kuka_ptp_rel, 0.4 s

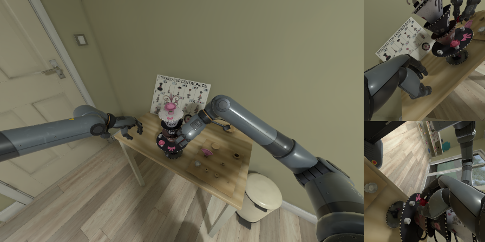R joints 39 52 -27 116 105 -76 -87, 507 -55 895, 37 40 -84, -69 73 4, 21, tips 17 26 123, 25 64 125, 6 64 124, -14 43 56. L joints 73 83 -79 117 91 -30 1, 593 176 869, 11 -10 -99, -65 74 -15, 31, tips 17 -23 123, 26 -71 125, 6 -70 125, -13 -40 67. Torso joints 535. Base. Head -6 39. Camera 136 -10 1302, 78 -9 -62, -11 -99 0

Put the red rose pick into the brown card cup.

R: PTP_REL {A1 -0.10, A2 -0.65, A3 -0.89, A4 -0.92, A5 -0.58, A6 0.11, A7 -0.50}
R: GRIP(6.1)
L: PTP_REL {A1 -0.01, A2 -0.03, A3 0.00, A4 -0.05, A5 0.05, A6 0.00, A7 -0.05}
L: GRIP(30.4)
